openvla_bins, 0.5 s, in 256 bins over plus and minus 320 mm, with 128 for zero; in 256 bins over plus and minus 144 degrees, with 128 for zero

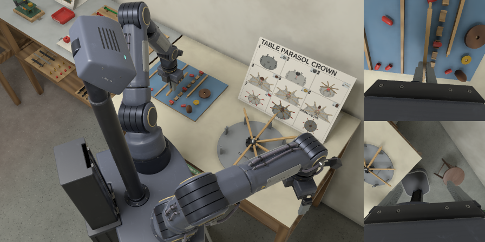R 324 206 1108, 8 60 80, 20 78 -60, 110. L -42 -153 1755, 8 59 80, 81 43 -40, 7. Base. Camera 1364, -8 -60 -80

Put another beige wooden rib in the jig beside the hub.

128 128 128 128 128 128 255 161 143 93 126 113 109 0 128 128 128
